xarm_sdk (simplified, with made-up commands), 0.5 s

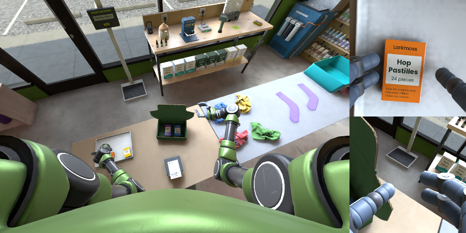R 583 -172 1084, 68 62 -39, 73 -58 35, 29, tips 0 -24 145, 12 22 146, -12 23 146. L 302 527 832, -8 26 -96, 96 28 0, 65, tips 0 41 146, 12 -40 147, -12 -41 147. Base. Head 0 60. Camera 99 0 1805, 50 0 -87, 0 -100 0
right.set_servo_cartesian([583.2, -171.6, 1084.4, 137.7, -58.2, 89.1])
right.set_gripper_position(197)
right.move_thumb(0.0, -23.8, 145.2)
right.move_index(11.5, 22.3, 146.3)
right.move_middle(-11.5, 22.6, 146.4)
left.set_servo_cartesian([301.7, 527.0, 831.7, -179.9, -16.0, 106.3])
left.set_gripper_position(439)
left.move_thumb(0.0, 41.5, 145.5)
left.move_index(11.5, -40.3, 146.9)
left.move_middle(-11.5, -41.3, 147.1)
base.move(0.0, 0.0, 0.0)
head.move(0.1, 60.2)

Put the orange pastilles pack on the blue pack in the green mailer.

right.set_servo_cartesian([583.0, -171.6, 1084.5, 137.7, -58.3, 89.1])
right.set_gripper_position(198)
right.move_thumb(0.0, -24.1, 145.1)
right.move_index(11.5, 22.4, 146.3)
right.move_middle(-11.5, 22.7, 146.4)
left.set_servo_cartesian([301.1, 526.9, 824.6, -179.9, -16.0, 106.3])
left.set_gripper_position(375)
left.move_thumb(0.0, 33.5, 145.5)
left.move_index(11.5, -32.3, 146.9)
left.move_middle(-11.5, -33.2, 147.0)
